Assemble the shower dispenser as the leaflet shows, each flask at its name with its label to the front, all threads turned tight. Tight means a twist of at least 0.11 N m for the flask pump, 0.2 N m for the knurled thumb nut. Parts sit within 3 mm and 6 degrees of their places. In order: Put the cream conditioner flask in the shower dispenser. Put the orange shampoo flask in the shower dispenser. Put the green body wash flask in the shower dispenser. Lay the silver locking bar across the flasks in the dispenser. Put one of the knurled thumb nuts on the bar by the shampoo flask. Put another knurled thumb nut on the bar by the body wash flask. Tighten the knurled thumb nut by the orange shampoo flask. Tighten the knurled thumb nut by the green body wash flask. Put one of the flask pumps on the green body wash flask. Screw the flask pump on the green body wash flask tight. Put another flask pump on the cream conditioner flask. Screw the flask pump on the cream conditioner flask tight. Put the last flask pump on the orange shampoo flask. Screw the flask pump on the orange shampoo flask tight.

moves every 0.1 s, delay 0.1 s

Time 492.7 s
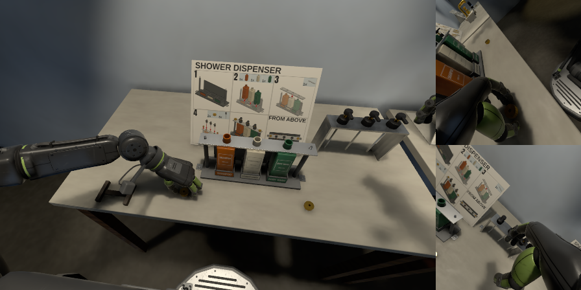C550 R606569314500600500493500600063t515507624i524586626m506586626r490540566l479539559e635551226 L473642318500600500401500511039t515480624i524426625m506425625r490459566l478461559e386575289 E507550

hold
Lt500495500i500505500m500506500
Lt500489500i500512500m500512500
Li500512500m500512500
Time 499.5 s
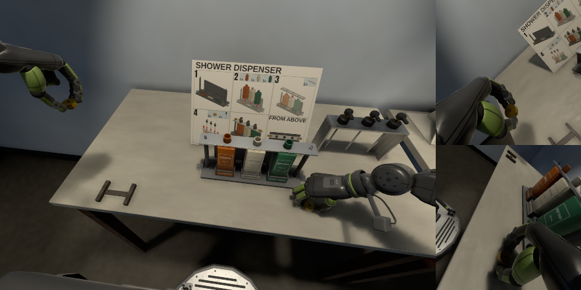C550 R568641309500600500407500537040t515519624i524575626m506574625r490540566l479539560e632556251 L418569335500600500472500404019t514471624i524437625m507436625r490457556l478458551e369553257 E507550

Lt503483495
R501498499
hold
hold
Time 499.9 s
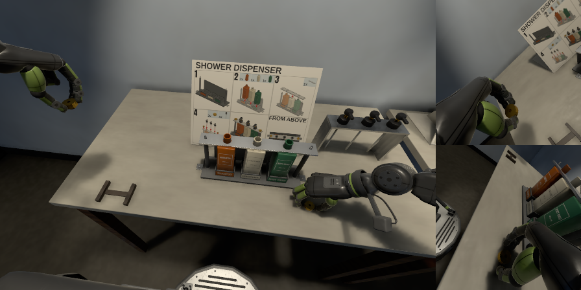C550 R568641309500600500407500537040t515519624i524575626m506574625r490540566l479539560e632556251 L418569335500600500472500404019t516471624i524437625m507437625r490457556l478458551e369553257 E507550

hold
hold
hold
hold
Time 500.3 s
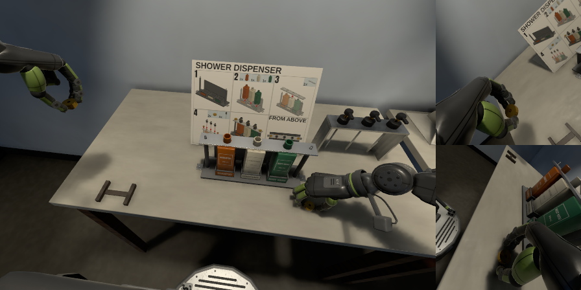C550 R568641309500600500407500537040t515519624i524575626m506574625r490540566l479539560e632556251 L418569335500600500472500404019t516471624i524437625m507437625r490457556l478458551e369553257 E507550

hold
Rt500511500i500487500m500488500 Lt500482494m499508497
hold
Rt500511500i500491499m500489500
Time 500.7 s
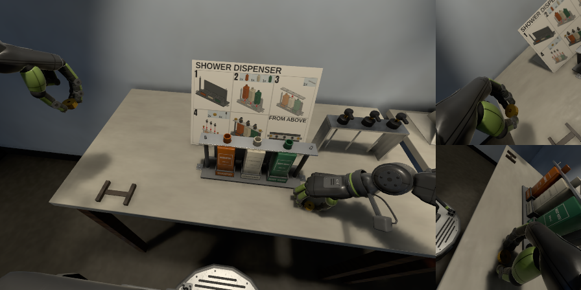C550 R568641309500600500407500537028t515524624i524568626m506568625r490540566l479539560e632556251 L418569335500600500472500404019t516471624i524437625m506437625r490457556l478458551e369553257 E507550

Rt500499500m500495500
Rt500505499i499495499m500498499r500500499l500500499
Rt501512496i499492498m500496497r500500497l500500497
Rt501515496l501500497
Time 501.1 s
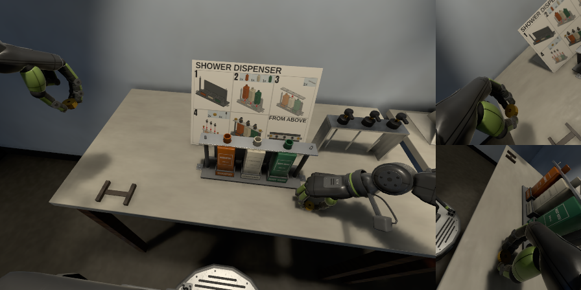C550 R568641309500600500407500537021t515527624i524563626m506562625r490540565l479539559e632556251 L418569335500600500472500404019t516471623i524437625m506437625r490457556l478458551e369553257 E507550

Rt502515496i499491498m500494498r500500497
R500499499t502513497r500500497l501501497
hold
Rr500500497l500500498
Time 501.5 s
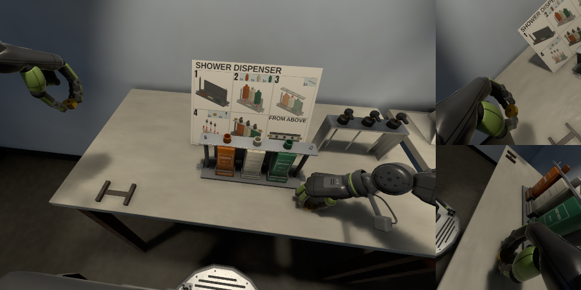C550 R568641309500600500407500537019t515528624i525563626m506562625r490540561l479540555e632556251 L418569335500600500472500404019t516471623i524437625m506437625r490457556l478458551e369553257 E507550

R500493498500499500500t502514496i498491497m500495498r500501497l500500498 L506501500500496500500
R500482498500498500500 L516504502500490500500
R500473497500490500500t503514496r500501498l500501498 L528508504500483500500
R500467492500478500500 L539512506500475501500t500483495
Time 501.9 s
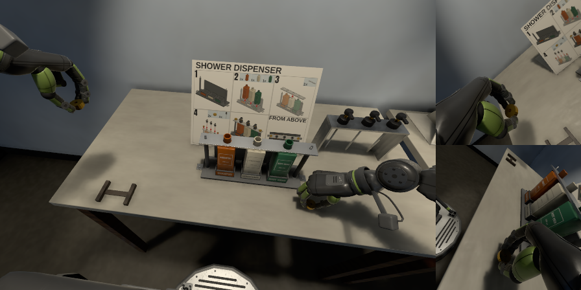C550 R568636308500600500406500533019t515528624i524563626m507562625r490541558l479540553e633555250 L422570336500600500482500402019t515471623i524437625m506437625r490457556l478458551e370553259 E507550

R500465488500470500500t503515496r500501498l500501498 L546515507500471501500
R499463487499467501500t502517495i498489497m499494498 L550517507500469500500
R498462489499466501500t502519494i498488496m499493497r499501499l500501499 L550517506500468500500e543497566
R497460492499465500500t502520494r499501499 L549517504501468500500e550489561
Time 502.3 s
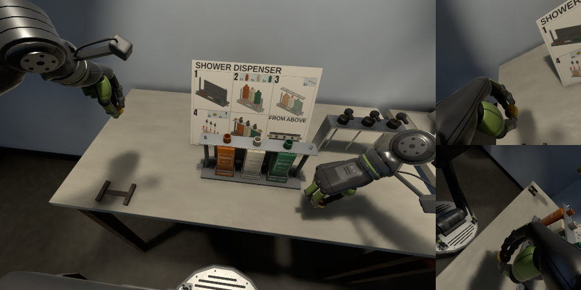C550 R568621303500600500401500489019t515528624i524563626m506561625r490542556l478541551e633553250 L442578339500600499526499403019t515471624i524437625m506437625r490457556l478458551e379554282 E507550

R497461498499466500500 L549517503501468500500e554480553
R496461507500466500500t503519494r500501500 L549519501500468500500e560469545
R496467517500465500500 L548519501500468500500e564464536
R495474527499465499500 L547518501501467500500e566469528
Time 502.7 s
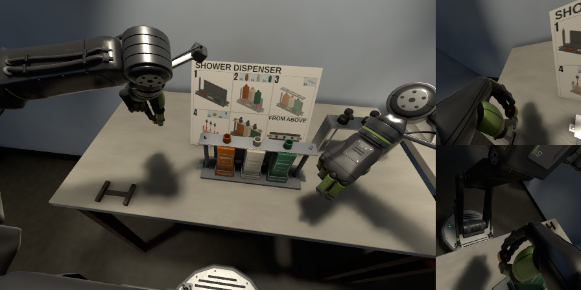C550 R567604304500600501419500441018t515529624i524563626m506561625r490543556l478542551e628547260 L464586341499600499568500426019t515471624i524437625m506437625r490457556l478458551e403545306 E507550

R495482533499466499500 L546519500501468499500e569481522
R495488536500466500500 L545519500500470499500e565485514
R495493537500466500500 L538516499500474499500e557487507
R496496536500467499500 L529511498501480500500e544493503
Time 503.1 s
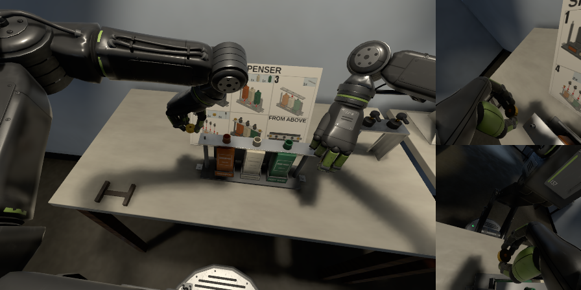C550 R565597319499600500460500408018t515529624i524563626m506561625r490543556l478542551e614542280 L484595341499600500594500465019t515471624i524437625m506437625r490457556l478458551e432535316 E507550

R496498531500472499500 L517506499501488499500e527497501
R496500525501478499500e467494523 L506503499500495499500
R497500515501486499500e477492514
R499498506501494499500i497487496
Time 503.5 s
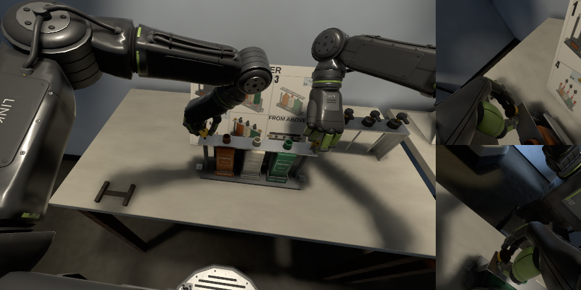C550 R563597331499600499498499400018t515529624i524563626m506561625r490543556l478542551e598541293 L491598341499600500598501480019t515471624i524437625m506437625r490457556l478458551e445532317 E507550

Rt503516495i498488496m500496498
Rt503513497i498490497m500497499
hold
hold
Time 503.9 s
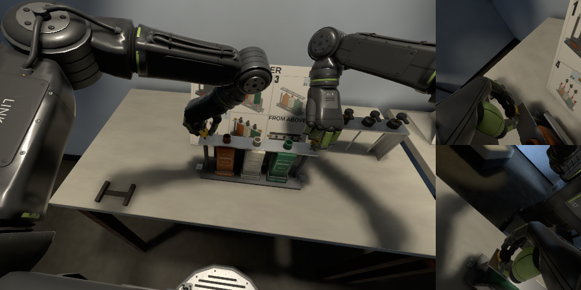C550 R564597333500600500501500400019t516528624i524563626m506561625r490543556l478542551e596540295 L491598341500600500598500480019t515471624i524437625m506437625r490457556l478458551e445533317 E507550

Rt502514496
R498499499 L497498499
hold
hold
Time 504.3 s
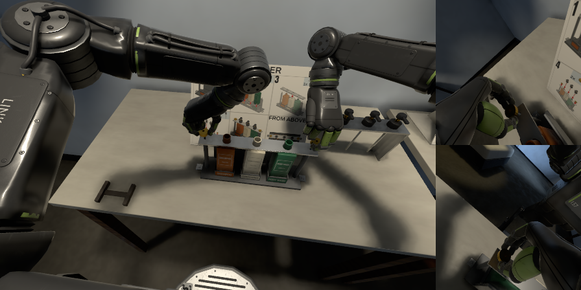C550 R563597333500600500500500400019t516528624i524563626m506561625r490543556l478542551e596540295 L490598341500600500598500480019t515471624i524437625m506437625r490457556l478458551e445533317 E507550

hold
Rt501513496i499491497m500495498 L500500500
R498500498
R497501498 L500501499
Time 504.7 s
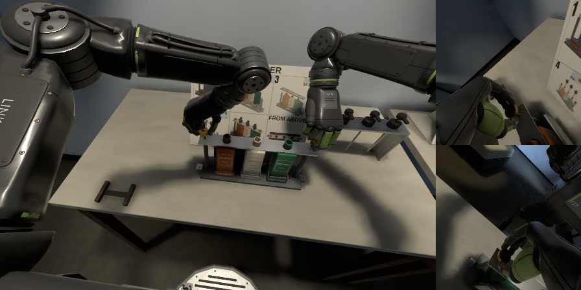C550 R563597333500600500500500400018t515529624i524563626m506561625r490543556l478542551e596540295 L490598341500600500598500480019t515471624i524437625m506437625r490457556l478458551e445533317 E507550

R496500498
R497500498 L500501499
R498502498 L500502499
R499503499 L499503499
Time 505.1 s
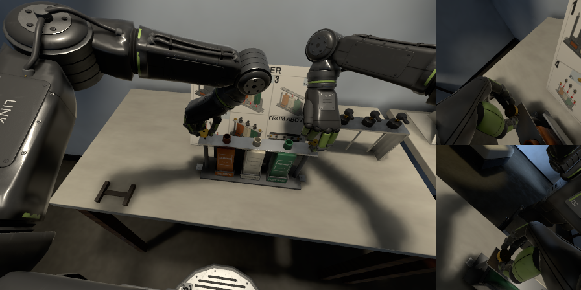C550 R562598332500600500500500400018t515528624i525563626m506561625r490543556l478542551e596540295 L491599341500600500598500480019t515471624i524437625m506437625r490457556l478458551e445533317 E507550

R499502499 L499503499
R499502499 L499503499
R499502498 L499503498
R499502498 L499503498
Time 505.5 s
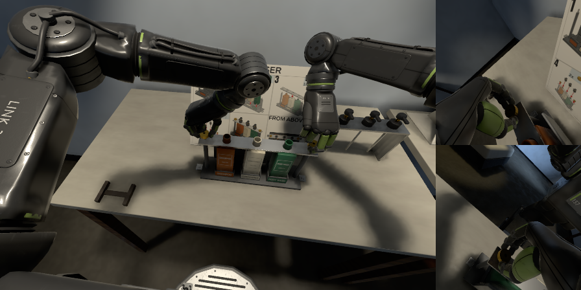C550 R562600332500600500500500400018t515528624i525563626m506561625r490543556l478542551e596541295 L491601341500600500598500480019t515471624i524437625m506437625r490457556l478458551e445534317 E507550

R499501499 L499503499
L499502499
L499501498
R499499498
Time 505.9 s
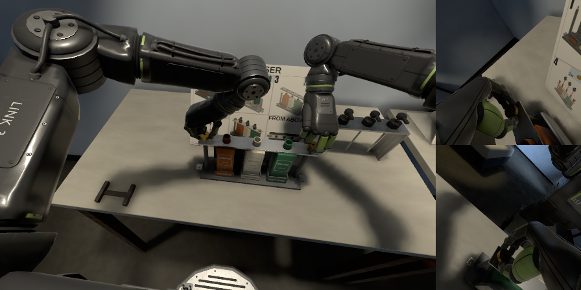C550 R562601332500600500500500400018t515528624i525563626m506560625r490543556l478542551e596541295 L491602341500600500598500480019t515471624i524437625m506437625r490457556l478458551e445535317 E507550

R499500498
hold
Rt501516496i498490497m500495498
Rt502518495m500494497
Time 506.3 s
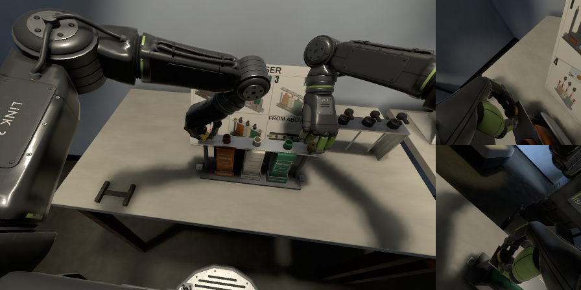C550 R562601332500600500500500400018t515528624i525563626m506560624r490543556l478542551e596542295 L491602341500600500598500480019t515471624i524437625m506437625r490457556l478458551e445535317 E507550

Rt502520494i497489496
Rm500494497
R499499499
hold
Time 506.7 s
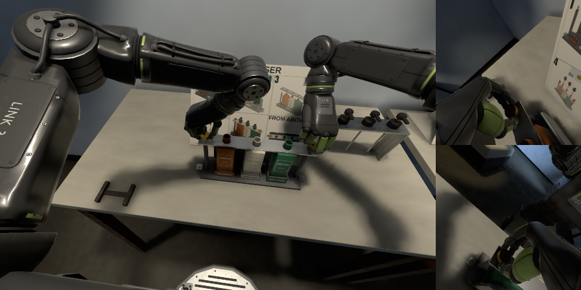C550 R562601332500600500500500400018t515528624i524562625m506559624r490543556l478542551e596542295 L491602341500600500598500480019t515471624i524437625m506437625r490457556l478458551e445535317 E507550

R498500499t502517495i499490497m500495498
R498501499t502513497i499492498m500497499
R499501499t502514496i498491497
Rt502516495i498490497m500495498
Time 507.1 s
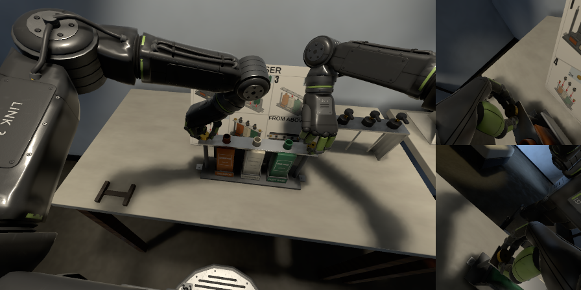C550 R562601332500600500500500400018t515528624i525563626m506560624r490543556l478542551e596542296 L491602341500600500598500480019t515471624i524437625m506437625r490457556l478458551e445535317 E507550

Rt502519495i498489497
Rt502519494m500494497
hold
Ri498488496
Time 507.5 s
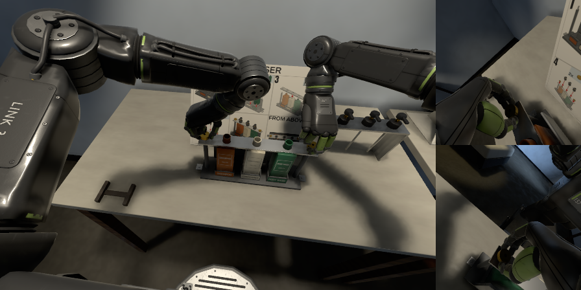C550 R562601332500600500500500400018t515528624i525563626m506560624r490543556l478542551e596542296 L491602341500600500598500480019t515471624i524437625m506437625r490457556l478458551e446535317 E507550

hold
R499501498500511500500 L499501499500512500500t502479493i498510497m500510496e498490497
R499501498501532500500 L498501499500533500500i498511497e488481494
R500501498501548500500 L498501498500547500500
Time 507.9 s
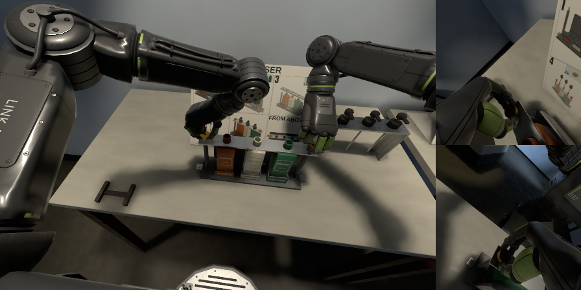C550 R563601332500600500488500401017t514528624i525562625m506559624r490543556l478542551e597542295 L491602341500600500594500467018t515471624i524437625m506437625r490457556l478458551e445533317 E507550

R500501498500553500500t503519495i497490497m500495498e528503479 L498501498499552500500t502478493e467489494
R499501498500552500500 L498501498499553500500e460497493
R500501498500552500500t506519495i498492498 L498501498500553500500
R500501497500553500500e532499465 L498501498500553500500
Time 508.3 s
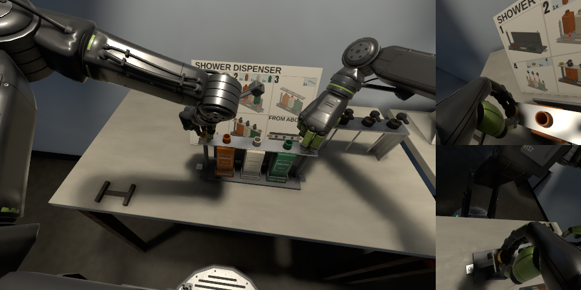C550 R563601333501600501422501438018t512527624i524561625m506560624r490543556l478542551e608543286 L491602341500600500544500410018t516471624i524437625m506438625r490457556l478458551e432528314 E507550

R500502497500553500500 L498501498500552500500t500480493
R500502496500551501500t507518495i498493497m500495498e526495462 L498501497500551500500
R500502496500550501500t507517496i498493498e521492464 L498502497499550500500
R499502495500546500500m500495498e516491468 L498501497499547500500t499482494i498511496m500509496
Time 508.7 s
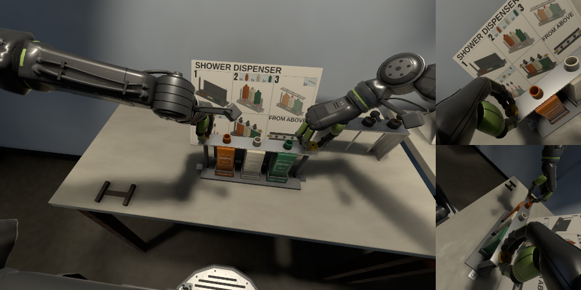C550 R563601333501600500401501511018t512528624i524561625m506560624r490543556l478542551e621541271 L491602341499600500469500405018t517470624i524436625m506437625r490457556l478458551e411531307 E507550

R498501495500540500500t508518495i498492498m500494498e509489477 L498501497500541499500
R498501495500535501500e504486484 L498502497500536499500
R498502495500533500500e501485489 L498501498500533499500
R497502494500532500500e500491493 L498501498500532500500t500480493i498512496m499511495
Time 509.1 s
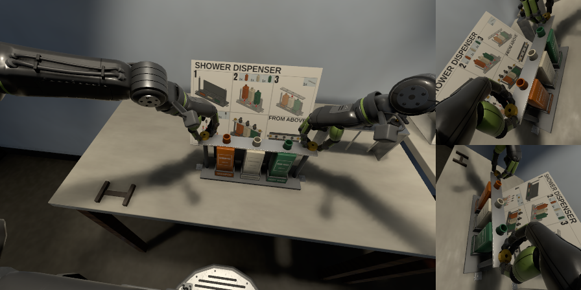C550 R563601333500600500423500564018t513528624i524563626m506561625r490543556l478542551e626536260 L490602341499600500421500439018t515470623i524437625m506437625r490457556l478458551e401533302 E507550

R496502494500531500500t507516496e501501497 L498501498500531500500e499514504
R496502495499531500500e502508502 L498501498499531499500
R497502496499534500500e501515508 L498501498499535500500
R497502496500539500500e498519515 L498501498500539500500
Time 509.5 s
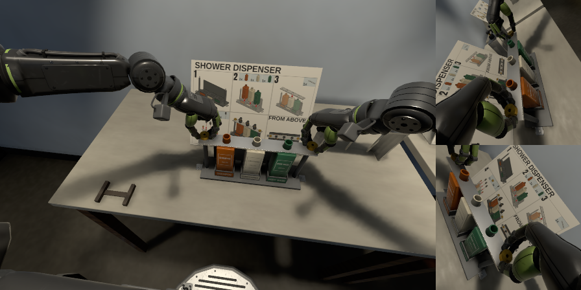C550 R563601333500600500461500592018t515529624i523562626m506563625r490543556l478542551e626535258 L490602342500600500402500481018t515470623i524437625m505437625r490457556l478458551e400538303 E507550

R496501496500543500500e492515524 L498501499500543500500
R496501496500547500500t504513496 L498501499500548500500
R496501497500551500500 L498501499499552500500e540514522
R495501497499552500500 L498501499499552500500
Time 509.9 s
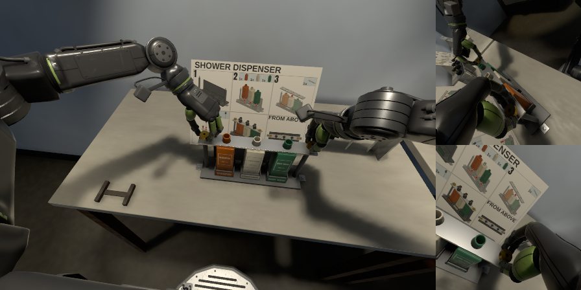C550 R563601332500600501527500596018t516530624i524564626m506564625r490543556l478542551e623540267 L490602342500600500411500546018t515470623i524437625m505437624r490457556l478458551e408547310 E507550

R495501498499553500500i499489496m499489495e461488545 L499500499500553500500
R496501498500553499500e461492540 L499500499500553500500
R496501497500552499500t503514496m500489495e460491534 L499500499500553501500
R495500498499552500500t502516495i498489497m500489496e459482527 L499500499500553501500e547497507
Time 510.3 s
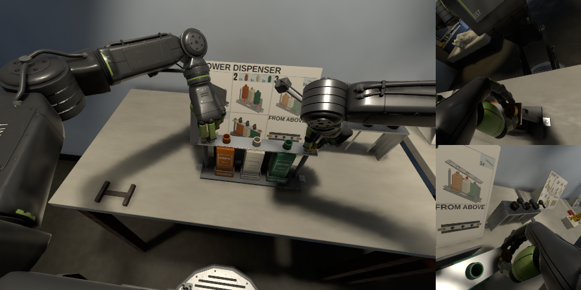C550 R563602332500600501587500548018t517530624i525563626m505563624r490543556l478542551e608536284 L491603342501600500470500595018t515470623i524437625m505437624r490457556l478458551e428550318 E507550

R496500498499546500500t501518494i497487496m500488495e461476519 L499500499500547501500e539489503
R496500498500526500500e476485510 L498500499500526501500t500480493m500510496
L498500499500509500500
Rt500517495 L499500499500502500500
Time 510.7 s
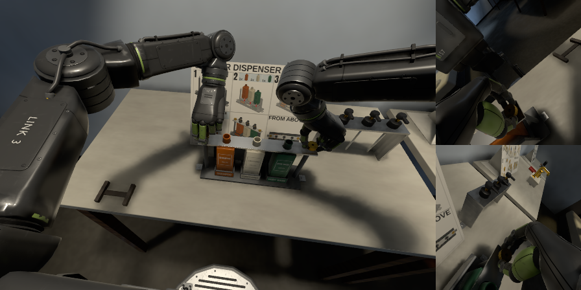C550 R563602332500600501600500498017t517530624i525564626m505562624r490543556l478542551e595528292 L491603342500600500523500597018t515470623i524437625m505437624r490457556l478458551e442547319 E507550

hold
R498499499500500500500
hold
R498499499
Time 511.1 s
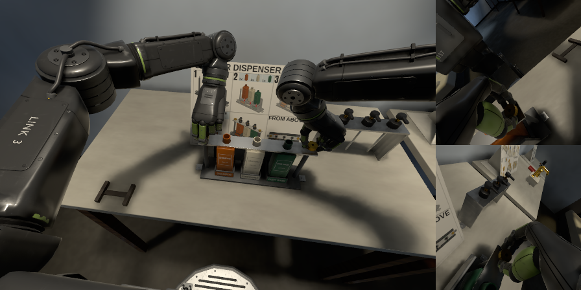C550 R563602332500600501600500498018t517530624i525563626m505562624r490543556l478542551e595528292 L491603342500600500524500597018t515470623i524437625m505437624r490457556l478458551e443547320 E507550

hold
R499499499
hold
Rt499518494i498488496
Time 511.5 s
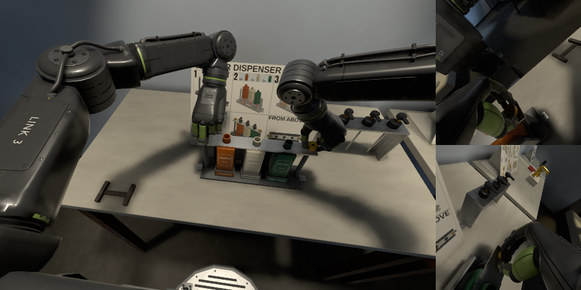C550 R563602332500600500600500498018t517529624i524563626m505562624r490543556l478542551e595528292 L491603342500600500524500597018t515470623i524437625m505437624r490457556l478458551e443547320 E507550

hold
R499499499
hold
hold
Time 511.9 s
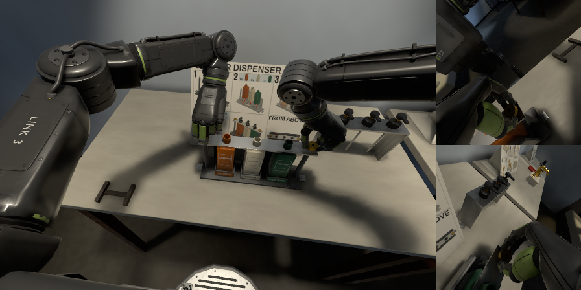C550 R563602332500600500600500498018t516529624i525562626m505562624r490543556l478542551e595528292 L491603342500600500524500597018t515470623i524437625m505437624r490457556l478458551e443547320 E507550

hold
Rt499518494i498490497m500490496 Lm500509497
R497499498500498500500t499509498i499495499m500495498 L498500499500498500500t500491498i499505499m500504499
R495500498500497500500t500499500i500501500m500501500 L499500499500497500500t500501500i500499500m500500499
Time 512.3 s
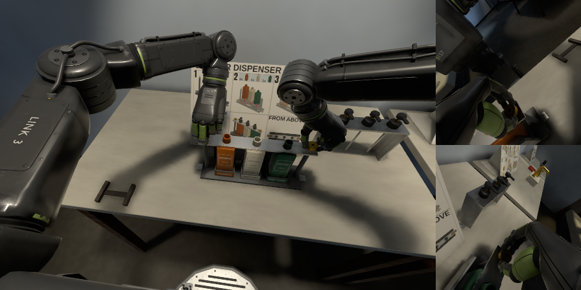C550 R563602332500600500600500498018t516529624i525563626m505562624r490543556l478542551e595528292 L491603342500600500523500597018t515470623i524437625m505437625r490457556l478458551e443547320 E507550

R496500498499496500500t500497500i500502500m500502500 L499500499500497500500t500502500i500498500m500498500
R496500498499495500500t500495500i500503500m500503500 L498500499501495500500t500504500i500496500m500496500
R497500499500491500500t500494500i499506499m500505500r500499502l500499502 L498500499501491499500i500496500m500496500
R499499499500484500500t499497500m501506500r500497504l500499503 L499499499500484499500t500503500
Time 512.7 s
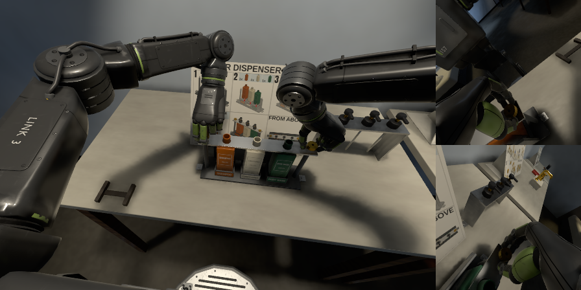C550 R562602332500600500600500505026t516526624i525568626m505566625r490543556l478542551e595528292 L491603342500600500516500599025t514474624i524434625m505433625r490457556l478458551e442547320 E507550

R500499499500468500500i498503499m501505500r500498506l501498506 L499499499500468500500i500498500m500498500r500502503l500501501e479501498
R501498499500454500500i499500500r500500504l500499504 L499499498500453500500i500498500r500502506l501502505
R501498499500447501500m500500501r500500503l500500503e534499470 L499498498500446499500t501501501m501499501r500502506l500502504e453499491
R500498499500446501500m500499500r500500502l500500502 L499497498501446499500m501499501r500500503l500500504
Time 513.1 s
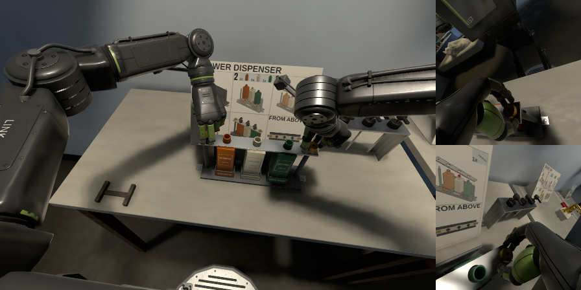C550 R563602332500600499583500556033t515523624i524571625m506572625r490541562l478540556e603527286 L491603342499600500463500593030t514476624i524430625m505431625r490459560l478460554e432547318 E507550

R500498498500445500500r500500502 L499497498501445499500r500500502l501501504e451495483
R501499498500446500500m500499500r500500502e537513457 L500498498500446499500r500500502l501501504
R502499499500451501500r500500502l501500501 L500498499500450499500i499500500r500500502
R502499500500457501500 L500498499500456499500r500500502e473483482
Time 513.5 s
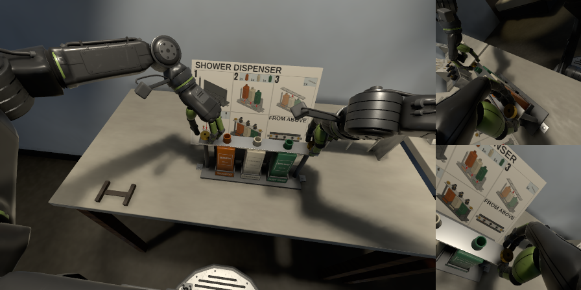C550 R563601332501600499516501599032t515523624i524571625m506571625r490541565l478540558e619530269 L491602342499600500407499537031t515477625i524430625m506430625r490460564l479461559e412545311 E507550

R502499501500461501500 L500499499500460499500r500500502
R501498500500465501500l500499501 L500499499501464499500e491473487
R501499500500468501500 L500499498501468500500e500465489
R501499500500469501500e505512496 L499498498500469500500
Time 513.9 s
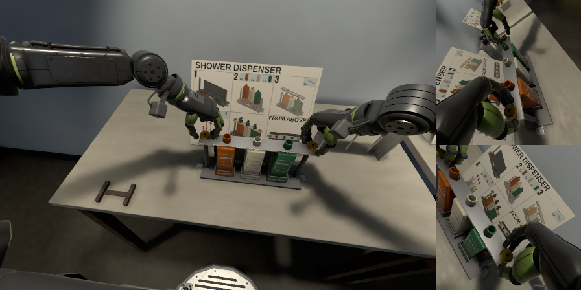C550 R563601332500600499460501591032t515523624i524571625m506570625r490541566l479539559e626534259 L491602342499600500402499479031t515477625i523430625m506430625r490460566l479461559e403535304 E507550

R501499500500471500500e505520500 L500498499500471500500
R500499500500474500500e503521504 L500498499500474500500
R500499500500475501500e501519506 L500499498500475500500e513479497
R499499499500474501500e499519509 L499499498500475500500e504499502
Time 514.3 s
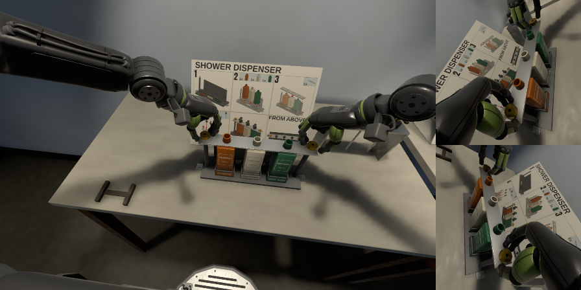C550 R564601333500600499426501567032t515523624i524571625m506570625r490541566l478539560e628541259 L491602342499600500419499442031t515477625i523430625m506430625r490460566l479461559e409519301 E507550

R499499499500471500500e497521513 L499499499500471500500e499514507
R499499499500463499500 L499499500500462500500e501524514
R499499500500456500500 L499499500501455499500e513522518
R499499500500451500500 L500499500501450499500
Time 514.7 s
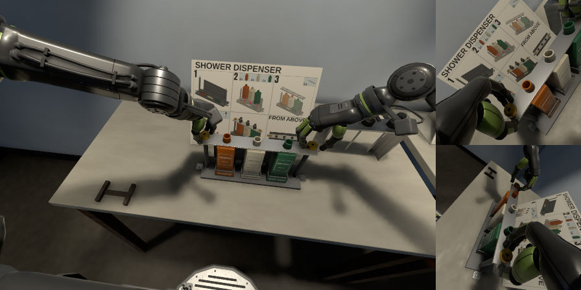C550 R564601333500600499403500523032t515523624i524571625m506570625r490541566l478539560e626549265 L491602342499600499457499410031t515477625i523430625m506430625r490460566l479461559e409523303 E507550

R499500499500447500500 L501499500500447500500
R500499499500446500500 L501498500500446501500e552494516
R500499500500445500500e465497539 L500499498500445501500
R498498500500445499500 L499499498500444501500
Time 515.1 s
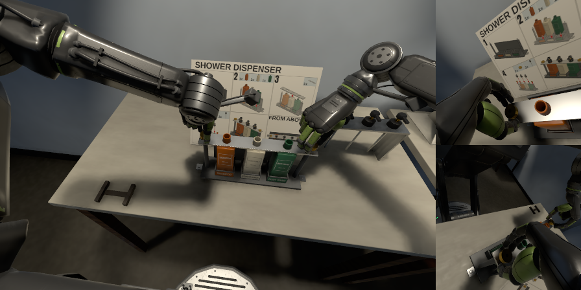C550 R564601333499600500416499446032t515523624i524571625m506570625r490541566l478539560e615551280 L491602342501600500535500406031t515477625i523430625m506430625r490460566l479461559e425524311 E507550

R498498499500445498500e463494532 L499499498500445500500e544506509
R498499499500445498500e465482526 L499499499499446500500e540504505
R499498500500449499500e468471518 L499499499499449500500
R500498499500468499500 L500500498500468500500
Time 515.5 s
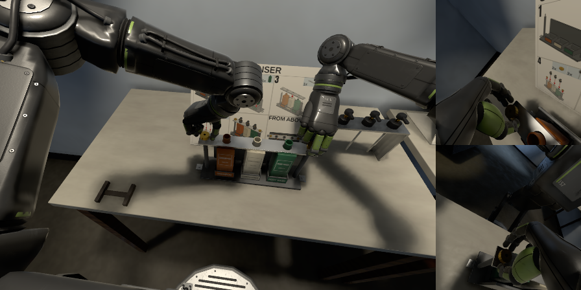C550 R563601333499600500482500402032t515523624i524571625m506570625r490541566l478539560e601547293 L491602342500600500593499462031t515477625i523430625m506430625r490460566l479461559e444525314 E507550

R500497499
Re496497502 L499499498500499500500
R500499499
hold
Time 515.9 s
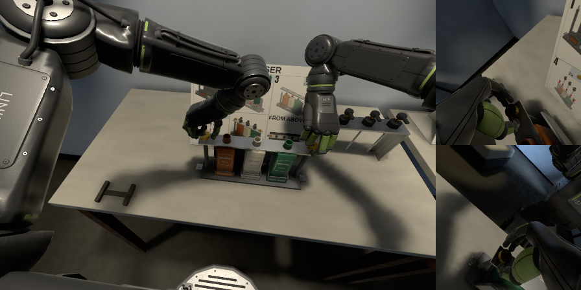C550 R563601333500600500501500400032t515523624i524571625m506570625r490541566l478539560e596542296 L491602341500600500598500480031t515477625i523430625m506430625r490460566l479461559e448527315 E507550

Rt500504500i500494500m500495500 Lt500494500i500505500m500505500
R498499500500501499500i500490500 L499499500500502500500i500509500
R497499499500503500500t500504500i500495500m500495500 L500499500500503500500t500494500i500504500m500506500
R498499499500503500500t500504500i500499500 L499499500500503500500t500498500i500499500m500505500
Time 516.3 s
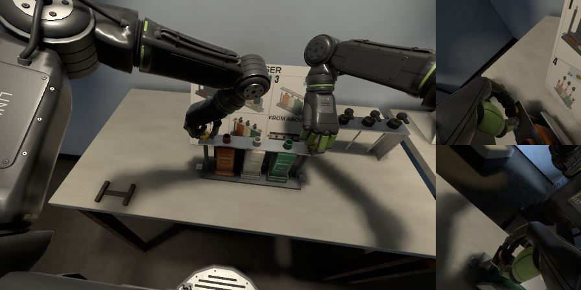C550 R563601333501600500500500400024t515527624i524565626m506566626r490541566l478539560e595542296 L491602341500600500598500478023t515472625i524435626m506434626r490460566l479461559e448527315 E507550

R499499499501504500500i500500499m500500499 L499499499500504500500t501491497i500503499m500504498r500500499
R499499499500509500500t500501500 L499499499500509500500t502483494i499508497m500507496r500500497l500500498
R499499499500516500500t500507498i499494498m500495498r500500499l500500499 L499499499500516500500t501486496i499506498m500505497l501500497
R499500499501532500500t501516495i498489497m500491497r500500497l501500497e514502491 L499499499500532500500t501486496i499506499m500507498r500500497e484492497
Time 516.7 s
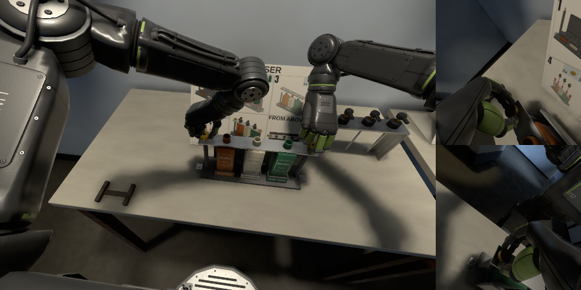C550 R563601333500600500488500401022t515529624i524566625m506566625r490541566l478539560e596542295 L491602341500600499595500468019t516470624i524436625m506436625r490460564l479461558e447527315 E507550

R499499499501547500500 L499499499500547500500t500485495m500507497r500500497l501499497
R499499499501553500500r500500497l501501497e530501476 L498499499500553500500t501483495i499507498r500500497e464490493
R499499499500555500500t502515496r500500497l501501497 L498499499500554500500t501481494i499509497m499509496r500500497l500500498
R499499499500554500500t503516495e533498466 L499499499500554499500t501479493i499510497m499510496r500499497l500500498e453499489
